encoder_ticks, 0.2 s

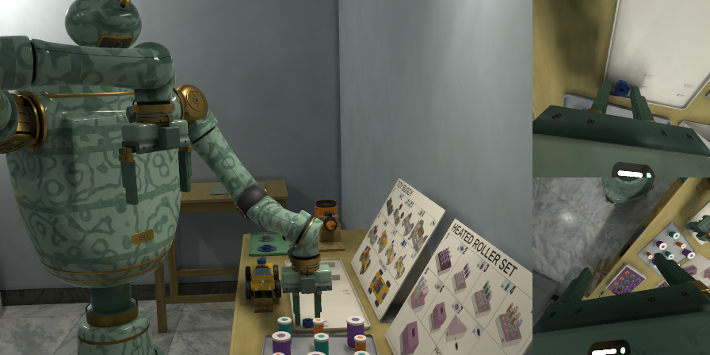R joints 118 38 -101 116 -104 104 -137, 387 -139 386, 0 0 -100, 0 100 0, 110. L joints 27 23 -35 86 68 -113 18, 444 219 27, 1 0 -100, 75 66 1, 34. Torso joints 407. Base. Camera 1130 -748 569, -62 76 -17, 78 63 -4
3386,2479,902,3369,866,3226,493,110,2355,2309,1654,3023,2818,764,2248,34,407,0,0,2048

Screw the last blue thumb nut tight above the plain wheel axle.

3386,2479,902,3369,866,3226,493,110,2356,2309,1654,3023,2819,763,2248,18,407,0,0,2048
